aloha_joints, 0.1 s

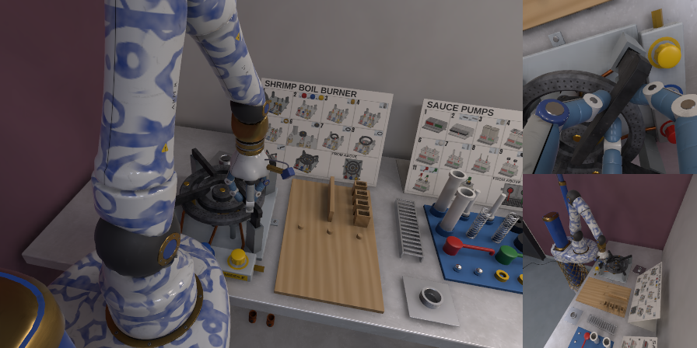R joints 15 10 -3 137 -1 32 -151, 354 -101 156, 2 -3 -100, -70 71 -4, 22, tips 0 -7 146, 20 14 146, -20 15 146. Torso joints 572. Base. Camera -219 -205 701, 77 11 -62, 18 -98 6
[0.261, 0.176, -0.055, 2.383, -0.025, 0.551, -2.639, 0.15, 0.000, -0.007, 0.146, 0.020, 0.014, 0.146, -0.020, 0.015, 0.146, 0.572, 0.000, 0.000, 0.000]

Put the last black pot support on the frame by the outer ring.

[0.263, 0.204, -0.053, 2.392, -0.022, 0.516, -2.640, 0.14, 0.000, 0.013, 0.134, 0.020, 0.000, 0.143, -0.021, 0.000, 0.143, 0.572, 0.000, 0.000, 0.000]
